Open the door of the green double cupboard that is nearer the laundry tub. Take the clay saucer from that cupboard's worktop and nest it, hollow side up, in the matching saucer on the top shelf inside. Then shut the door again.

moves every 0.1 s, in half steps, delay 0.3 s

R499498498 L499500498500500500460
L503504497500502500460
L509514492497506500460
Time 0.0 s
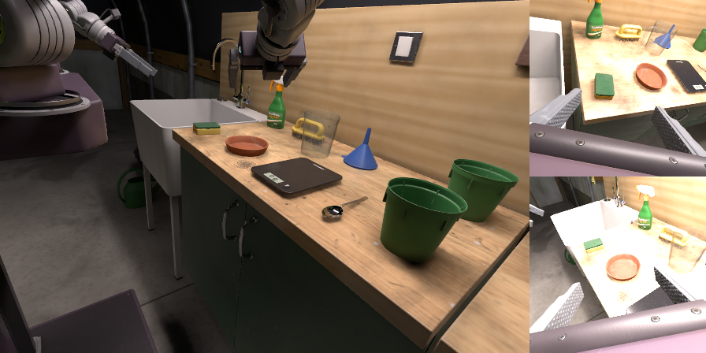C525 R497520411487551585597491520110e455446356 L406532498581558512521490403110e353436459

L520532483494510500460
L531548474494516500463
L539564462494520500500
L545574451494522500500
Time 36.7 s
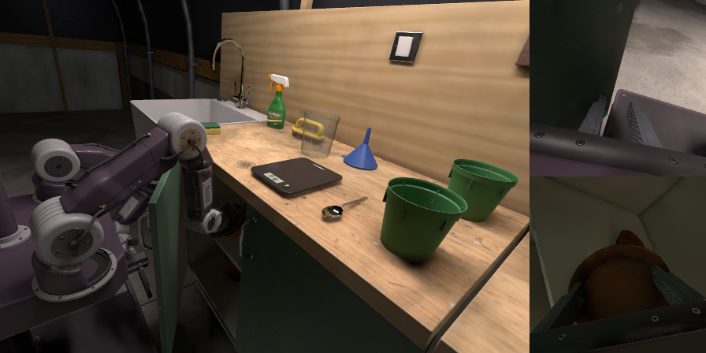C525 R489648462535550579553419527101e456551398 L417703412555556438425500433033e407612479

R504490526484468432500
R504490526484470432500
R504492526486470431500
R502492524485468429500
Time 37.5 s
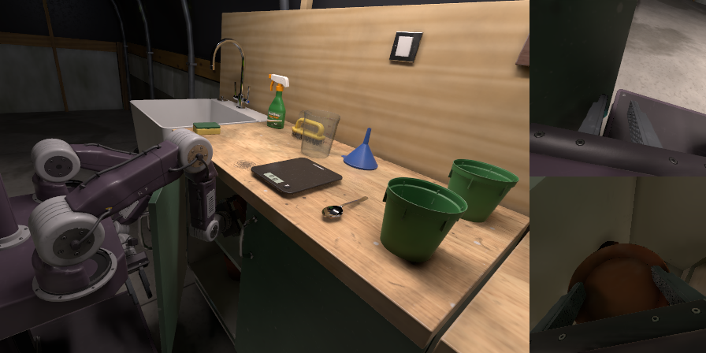C525 R492646473536531588446430547104e458562404 L417703412555556438425500433033e407612479

R502496514496486464500
R501496507498492479500
R500494500499496490500
R499494498
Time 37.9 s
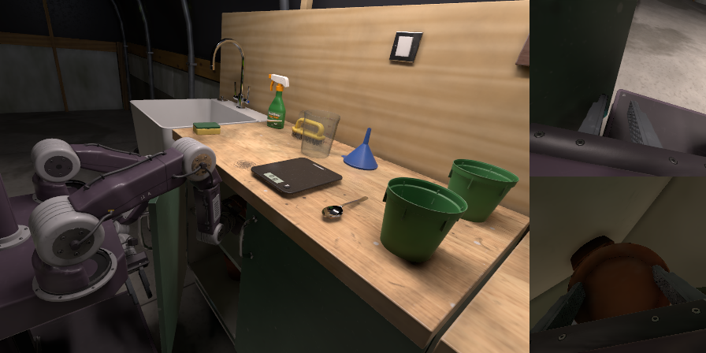C525 R492646479531524592415463538105e460567405 L417703412555556438425500433033e407612479

hold
hold
hold
hold
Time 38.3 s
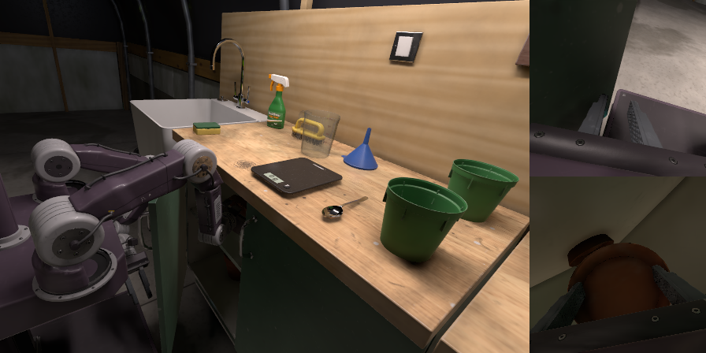C525 R492646479530523592412469536105e460568405 L417703412555556438425500433033e407612479

R499496498 L500496500
Re503504503 L500490500e500490500
Re505504503 L499484498e500484500
Re505502503 L499478498e500480500
R500496497e507502505 L499472498e500474500
Re507502505 L500468500e500468500
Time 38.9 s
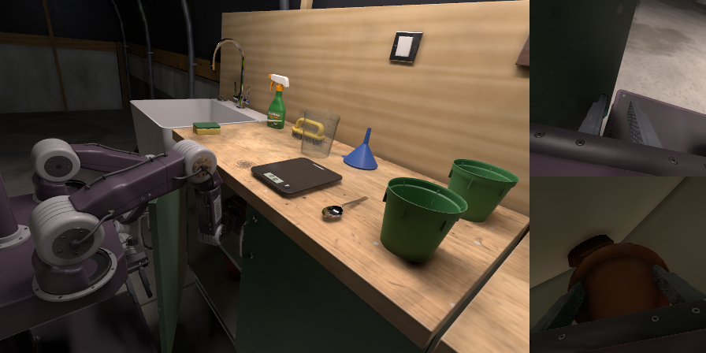C525 R492646479530524592412469537105e461568405 L417702412555556438425500433033e407612479

Re505502506 L500464500e500464500
Re505502506 L499462498e500462500
Re504502505 L499458498e500458500
Re504502505 L499456498e500458500
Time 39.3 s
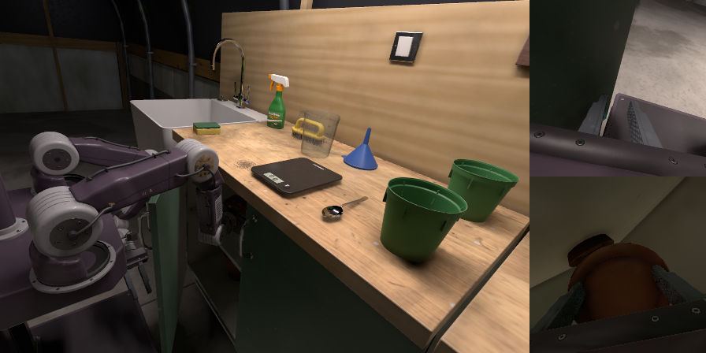C525 R493646479530523592412469536105e462568406 L417696412555556438425500433033e407606479

Re503502503 L500454500e500456500
Re501502502 L500456500e500456500
Re501502502 L499458498e500458500
Re500502500 L499458498e500460500
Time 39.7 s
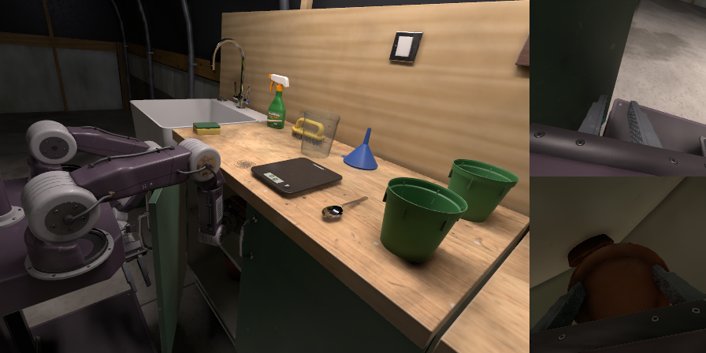C525 R493646479530523593412469536105e463568407 L417688412555556438425500434033e407598479

Re499502498 L499460498e500462500
Re497500500 L500466500e500466500
Re497500500 L500470500e500472500
Re497500500 L499474498e500476500
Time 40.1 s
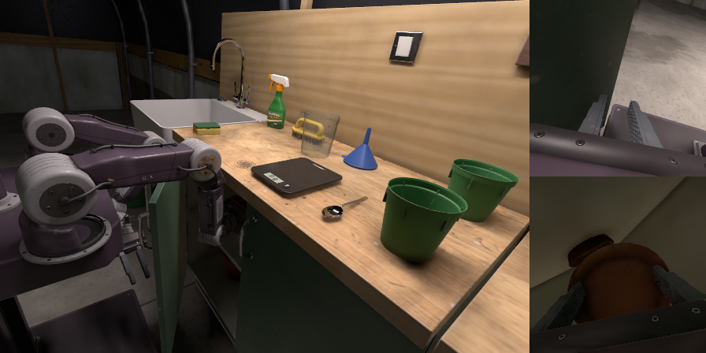C525 R493646479530523593412469536105e463568408 L417679412555556438425500433033e407588479

R499492498e499500498 L499480498e500482500
Re499500498 L499486498e500488500
hold
hold
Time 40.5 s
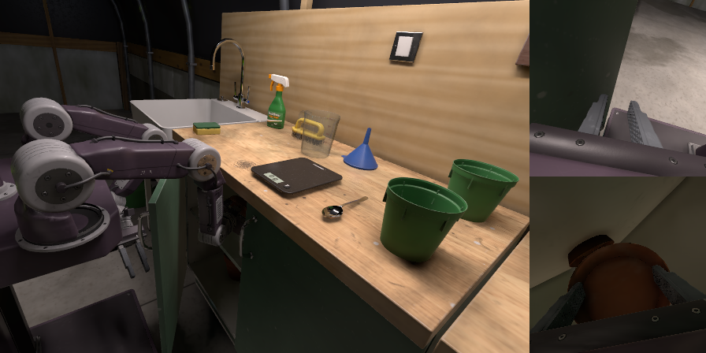C525 R493646479530523592412469536105e463568407 L417672412555556438425500433033e407582479

hold
hold
R504494507503502497500
R511496519506502498500
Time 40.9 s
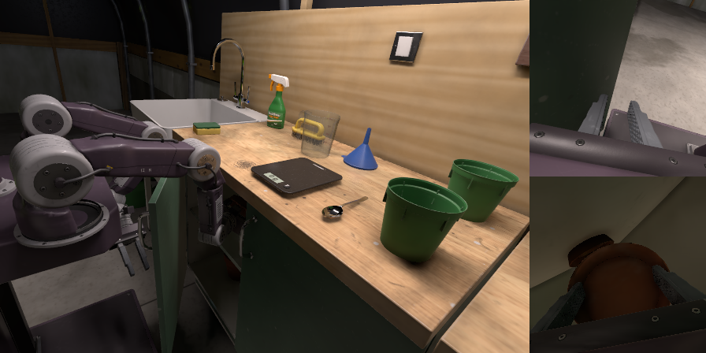C525 R493646479530523592412469537105e462568407 L417671412555556438425500433033e407581479

R523500536506502498500
R532500547507504496500
R533500548507506496500
R532500547
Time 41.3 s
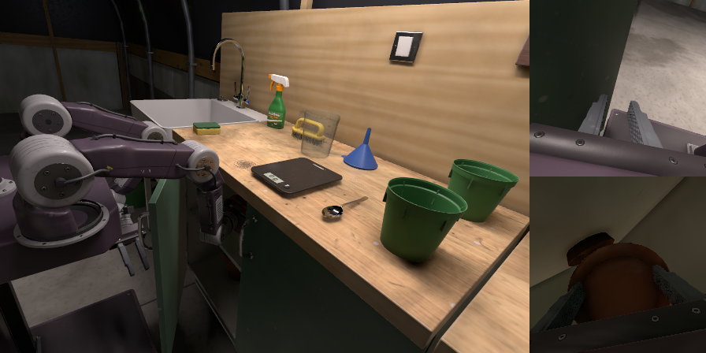C525 R494647482531522592412469537105e462570408 L417671412555556438425500433033e407581479

R529500541500506497500
R527500535497506497500
R523502527496506498500
R521500524494504500500
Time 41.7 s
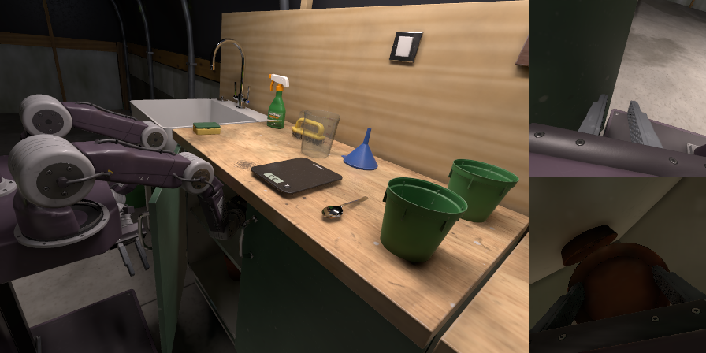C525 R502648493534519592413469539105e458578408 L417671412555556438425500433033e407581479

R515502521493504504500
R514504517491504505500
R510506512490502503500
R508506509490502503500
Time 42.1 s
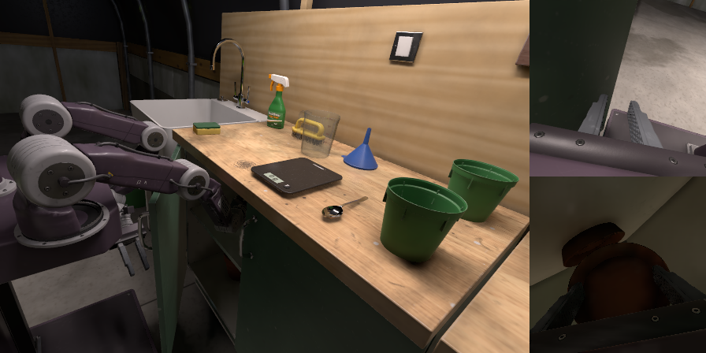C525 R507650500538524590415471543105e455583409 L417671412555556438425500433033e407581479

R505502503493502504500
R503500500497502503500
R502496499500500500500
R500494500
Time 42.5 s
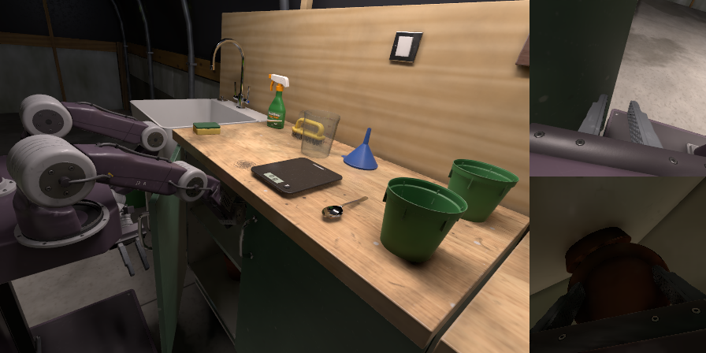C525 R509653503538533586417472548105e454585409 L417671412555556438425500433033e407581479

hold
hold
R497494497
R496496495
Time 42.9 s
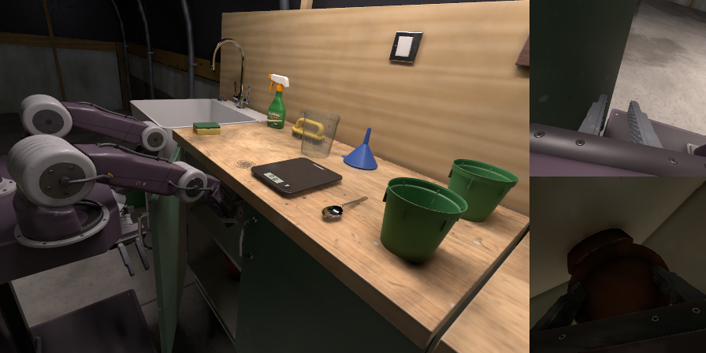C525 R509654503538535586417472548105e454585409 L417671412555556438425500433033e407581479

R495496494
R492496491
R491494486503500497500
R487494482506500495500
R485496476506500495500
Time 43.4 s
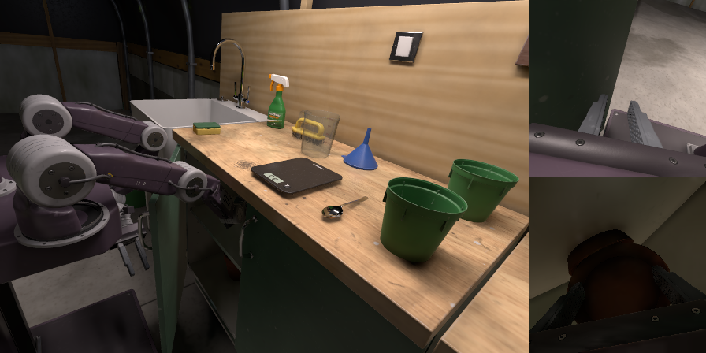C525 R509654502538535586417472548105e454585409 L417671412555556438425500433033e407581479

R480500470507500496500
R475502461506498498500
R471502454504498499500
R467504449503496503500
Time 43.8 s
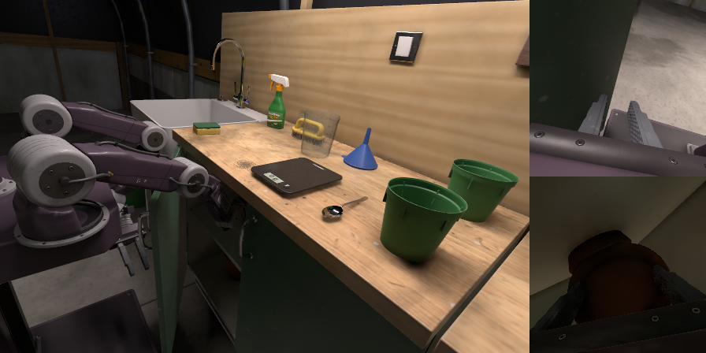C525 R507653499539531587416472547105e455582410 L417671412555556438425500433033e407581479

R466502450502496506500
R466502450500494506500
R465502449500494506500
R465502449501494507500
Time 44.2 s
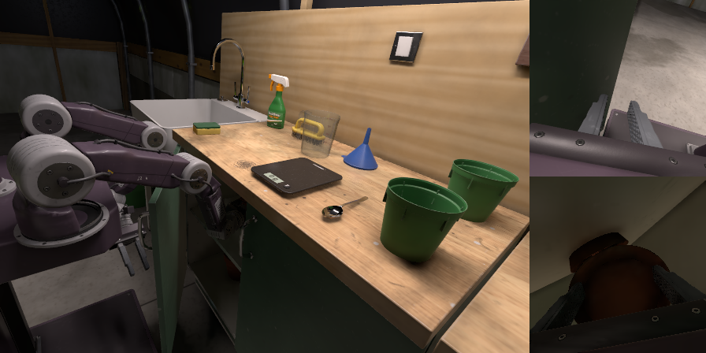C525 R501654490538525589415472544105e457579409 L417671412555556438425500434033e407581479

R465502449499494508500
R465500449498494507500
R465502449498494507500
R465502449498494507500
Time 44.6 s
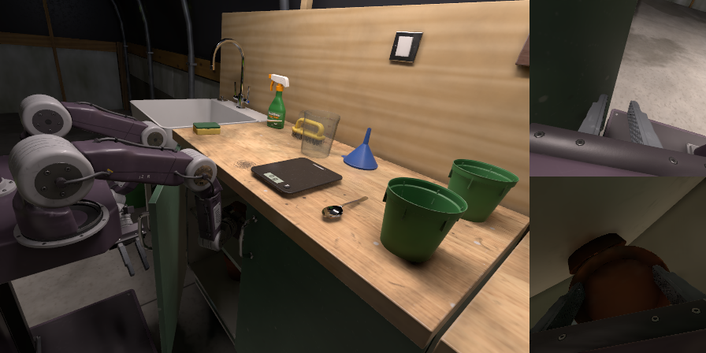C525 R494654479534524591414469540106e461575407 L417671412555556438425500434033e407581479

R463502447498494507500
R465500449498494507500
R466500453499494508500
R471502459500494506500
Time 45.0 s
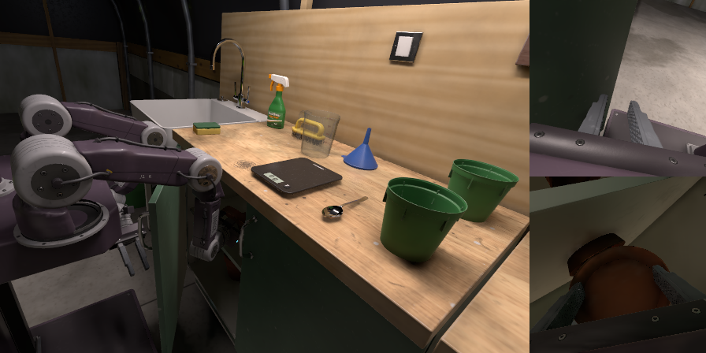C525 R487654469529525592414465537106e465573403 L417671412555556438425500434033e407581479

R476502465498496504500
R481502474498498504500
R487498485498498504500
R496496495
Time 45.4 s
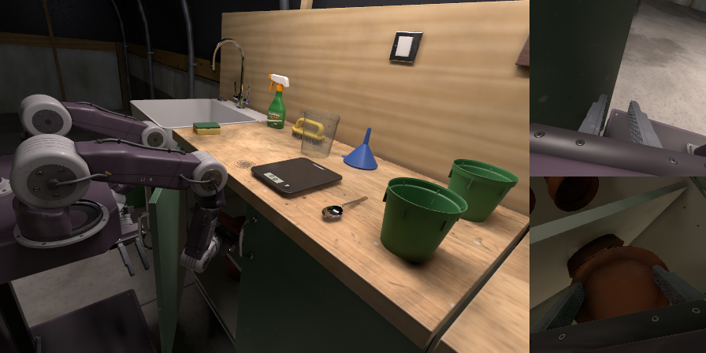C525 R481654459525525594413462533106e469573398 L417671412555556438425500434033e407581479

R503488503
R505476506
R505462509
R504462505
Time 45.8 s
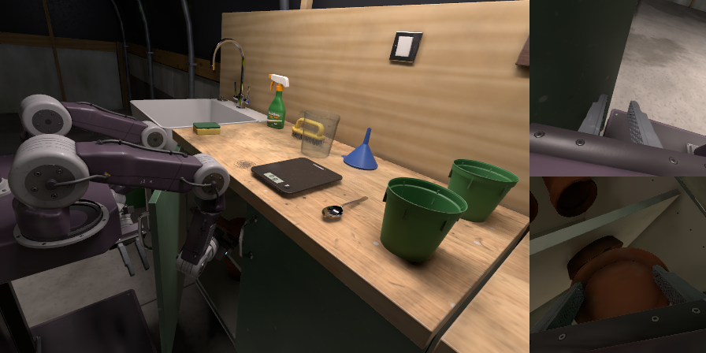C525 R479654455523526594414461532106e470573396 L417671412555556438425500434033e407581479

R501468502
hold
hold
R497494500
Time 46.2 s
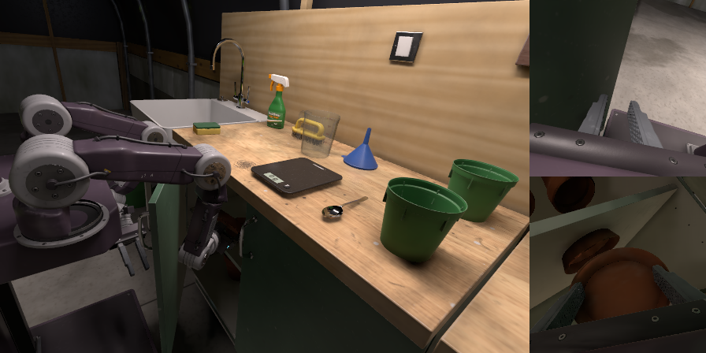C525 R480649457523527593414461533106e471567397 L417671412555556438425500434033e407581479

hold
R499494498
hold
R500494500503502503500
R501494502505504509500
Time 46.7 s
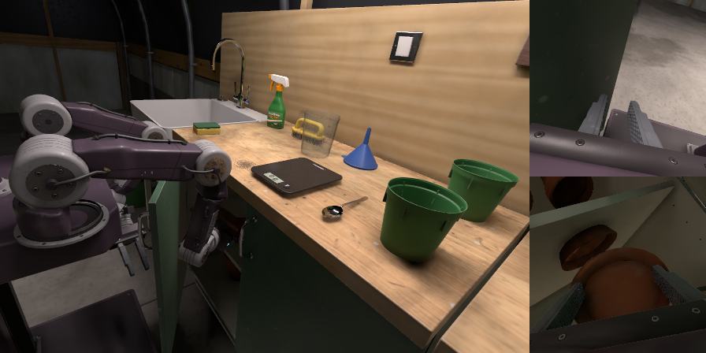C525 R480647457523527594414461532106e471565397 L417671412555556438425500433033e407581479

R501492504509506516500
R501492504509508523500
R502492506512512532500
R503490510514516541500
R505488512516518547500
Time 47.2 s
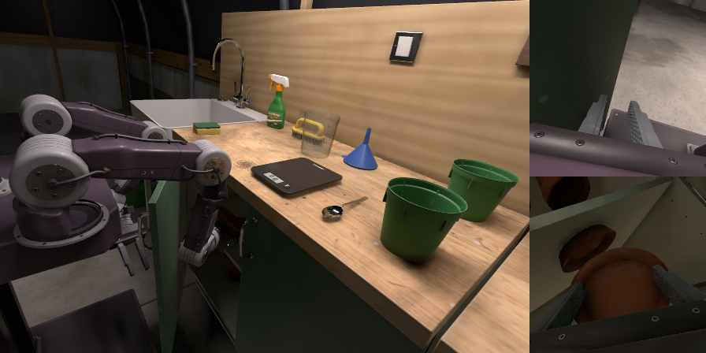C525 R480647457523527593418454534106e470565398 L417671412555556438425500433033e407581479

R505488512517520551500
R505490512518520555500
R506492513518520555500
R506492513518522555500
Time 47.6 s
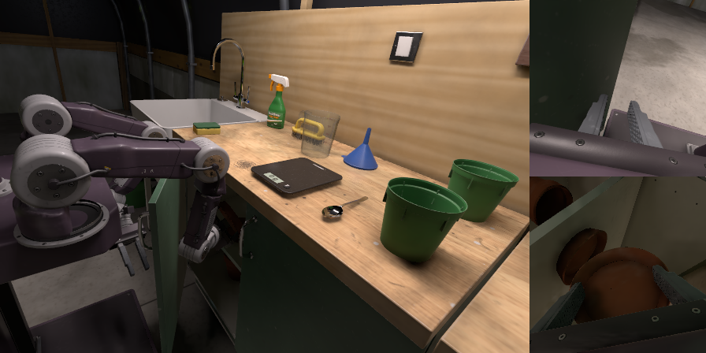C525 R481646459526527593440429537106e469564400 L417671412555556438425500433033e407581479

R505494512518522555500
R505496512520522554500
R506498513520522554500
R505500512518522555500
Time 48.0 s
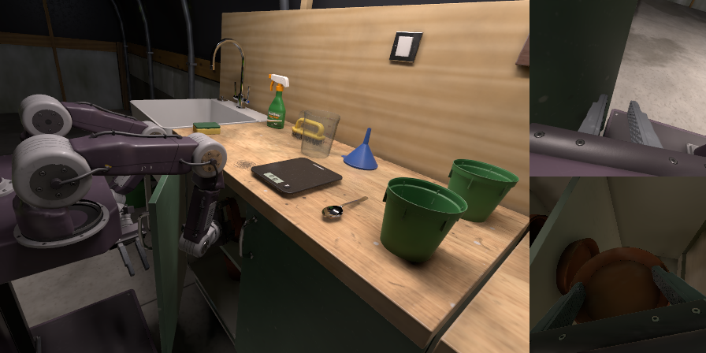C525 R482645463529528592481408534104e466563403 L417671412555556438425500433033e407581479

R505500512517520554500
R505502512517522554500
R506506513518522555500
R506508513518524555500
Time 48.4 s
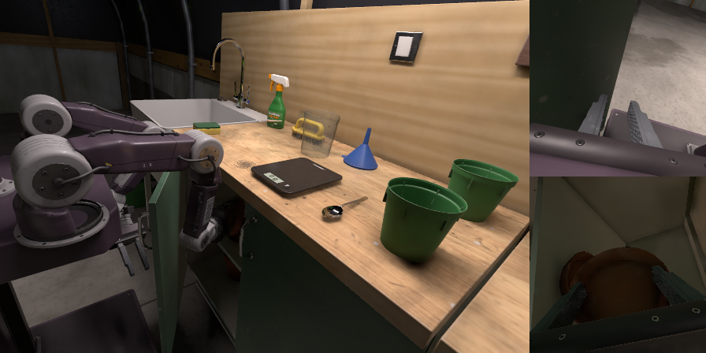C525 R484646465532530590526406522104e464562406 L417671412555556438425500433033e407581479

R507508515517524554500
R507510515517524554500
R510512515517524554500
R514516517514524554500
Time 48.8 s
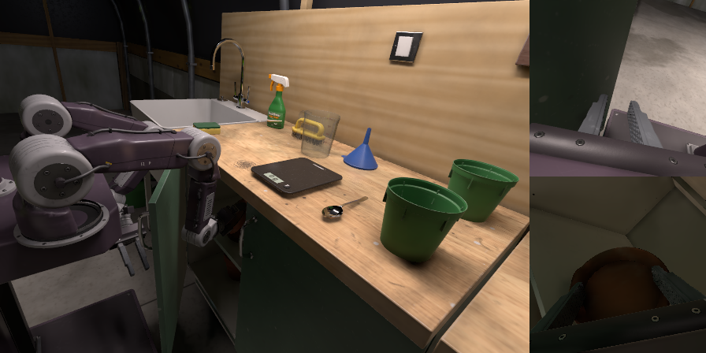C525 R485648469534534588565424504104e462561408 L417671412555556438425500433033e407581479

R517516520513524552500
R517516520512522548500
R517518517511520543500
R516514516508518535500
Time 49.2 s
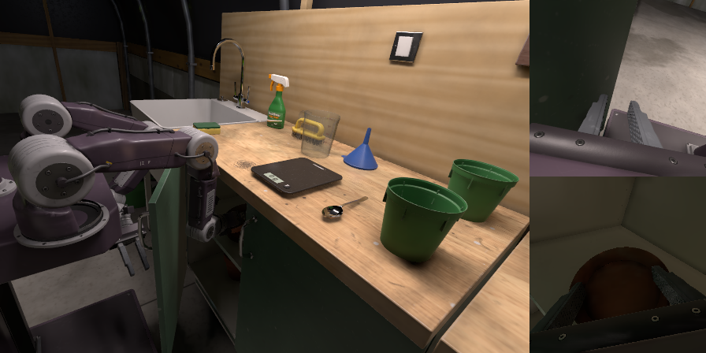C525 R488652473534539585589457484104e460562410 L417671412555556438425500433033e407581479

R515510511506514526500
R509506508504510517500
R508502504503506510500
R503498500502502506500
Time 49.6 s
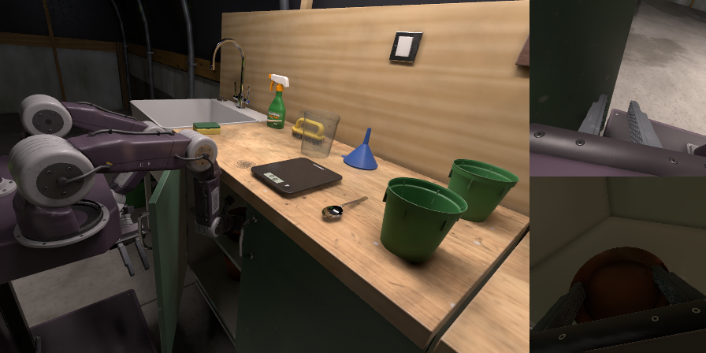C525 R492657477533545583594490468104e460564411 L417671412555556438425500433033e407581479

hold
R499494498
hold
hold
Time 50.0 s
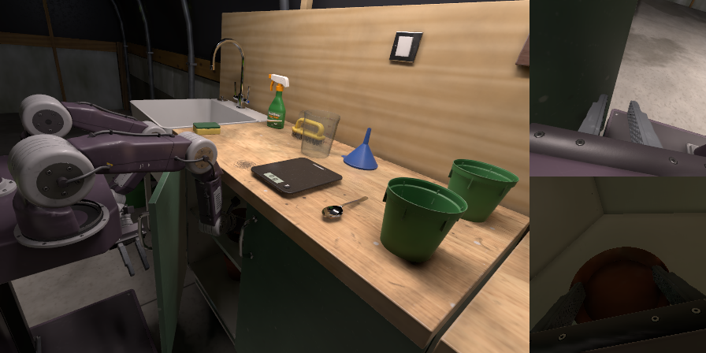C525 R494659479532547582593501463104e460565410 L417671412555556438425500433033e407581479

R500498500
R500504500500500500500
R500512500497502503500
R499518498494502502500
R499518498496502501500
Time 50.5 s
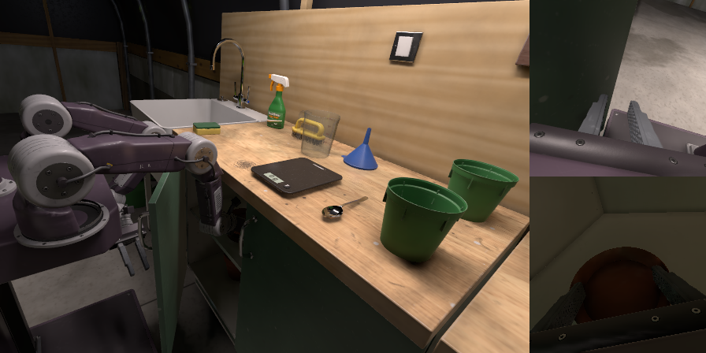C525 R494659479532547582593501463104e460565410 L417671412555556438425500433033e407581479

R500516497497500503500
R502510499
R500504497500500500500
hold
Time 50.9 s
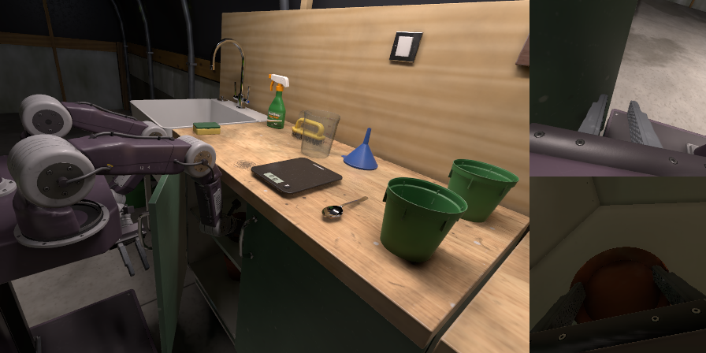C525 R494664479532551579592501462104e459568411 L417671412555556438425500433033e407581479

R499498498
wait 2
R499498498500500500490
R499498498500500500490
R499498498500500500490
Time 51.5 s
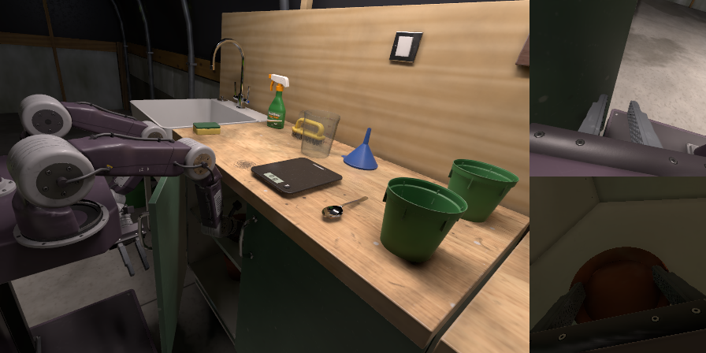C525 R494665479532552579593501462104e459569410 L417671412555556438425500433033e407581479

R499500498500500500486
hold
R499498498
hold
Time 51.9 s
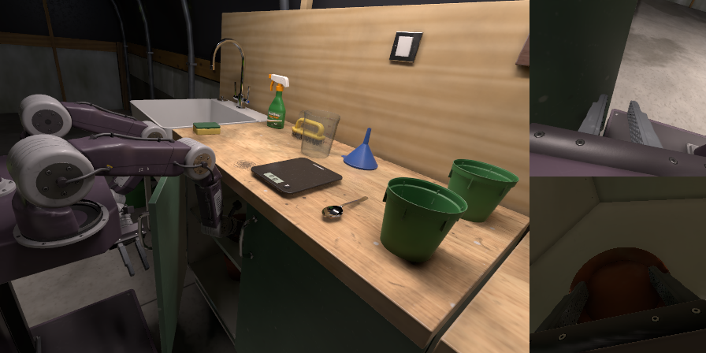C525 R494665479532552579593501462094e459569410 L417671412555556438425500433033e407581479

hold
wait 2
R496494493502500499475
R493486485503500497500
R489478475506500495500
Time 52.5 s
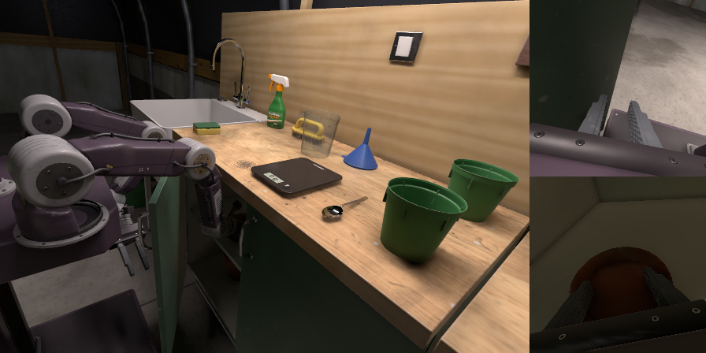C525 R494665479532552579593501462080e459569410 L417671412555556438425500433033e407581479

R483474465509500495500
R481474456510500494500
R479480450510500494500
R476490444510498497500
